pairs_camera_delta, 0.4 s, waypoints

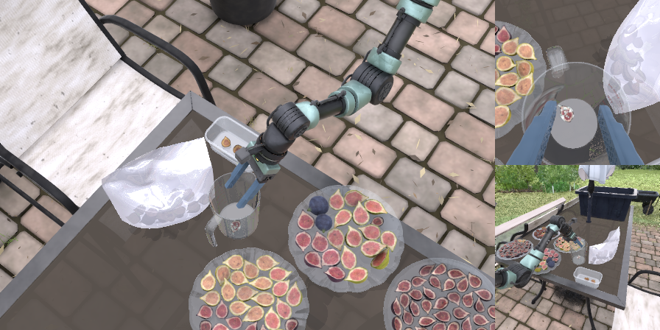R -26 65 1433, -47 63 61, -47 -77 43, 46. Camera 1442, -5 -47 -88

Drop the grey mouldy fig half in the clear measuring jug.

position x=+44 y=-48 z=-39 rotation rx=-3.7 ry=-5.8 rz=+3.7
